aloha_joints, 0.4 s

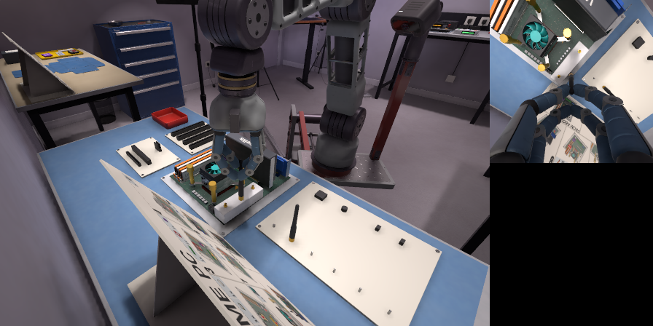R joints 34 20 79 0 81 -126, 786 -316 158, 1 0 -100, -3 100 0, 2, tips 18 -8 146, 18 10 146, -18 4 146, -18 -7 146. Torso joints 191. Base. Camera 1157 -263 439, -81 -9 -59, -11 99 -1
[0.598, 0.355, 1.376, 0.006, 1.406, -2.199, 0.02, 0.018, -0.008, 0.146, 0.018, 0.010, 0.146, -0.018, 0.004, 0.146, -0.018, -0.007, 0.146, 0.191, 0.000, 0.000, 0.000]

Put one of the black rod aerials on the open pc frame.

[0.629, 0.391, 1.325, 0.006, 1.418, -2.829, 0.00, 0.018, 0.004, 0.140, 0.018, -0.009, 0.137, -0.018, -0.013, 0.137, -0.018, 0.009, 0.138, 0.191, 0.000, 0.000, 0.000]
